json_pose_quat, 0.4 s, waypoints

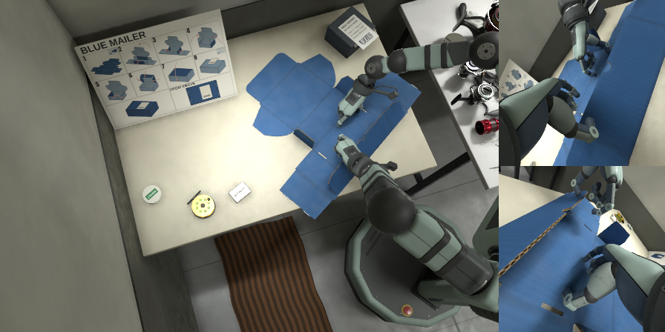R 552 -113 9, -13 1 -99, 23 97 -2, 43, tips 14 2 99, 12 78 99, 5 37 62, -8 34 55. L 496 17 54, 9 -5 -99, -86 51 -11, 29, tips 12 -11 90, 13 -69 91, 5 -37 62, -8 -33 56. Base. Camera 478 509 1291, 18 -22 -96, -80 -60 -1
{"right": {"position": [0.552, -0.113, 0.009], "rotation": [0.065, -0.115, -0.991, 0.001], "gripper": 0.043, "thumb": [0.014, 0.002, 0.099], "index": [0.012, 0.078, 0.099], "middle": [0.005, 0.037, 0.062], "ring": [-0.008, 0.034, 0.055]}, "left": {"position": [0.496, 0.017, 0.054], "rotation": [0.028, -0.495, 0.867, -0.046], "gripper": 0.029, "thumb": [0.012, -0.011, 0.090], "index": [0.013, -0.069, 0.091], "middle": [0.005, -0.037, 0.062], "ring": [-0.008, -0.033, 0.056]}, "base": [0.000, 0.000, 0.000]}

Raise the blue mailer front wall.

{"right": {"position": [0.548, -0.115, -0.008], "rotation": [0.072, -0.112, -0.991, 0.008], "thumb": [0.007, 0.003, 0.099], "index": [0.014, 0.079, 0.100], "middle": [0.005, 0.036, 0.062], "ring": [-0.008, 0.034, 0.056]}, "left": {"position": [0.484, 0.018, 0.067], "rotation": [0.026, -0.462, 0.885, -0.047], "gripper": 0.030, "thumb": [0.011, -0.010, 0.090], "index": [0.012, -0.070, 0.091]}}
